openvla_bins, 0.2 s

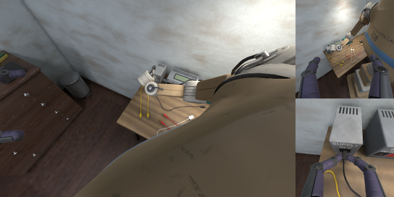R 51 -131 816, 26 -12 96, 92 34 -20, 10, tips 0 -15 144, 0 12 144. L -248 3 208, 79 -14 59, 47 76 -45, 126, tips 0 75 146, 0 -74 147. Base. Head -38 59. Camera 1512, 0 -51 -86

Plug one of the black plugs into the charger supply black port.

125 122 103 128 123 119 37 128 121 129 128 135 128 128 128 128 128 128 128 255 128 128 128 128 128 128 128 128 128 128 128
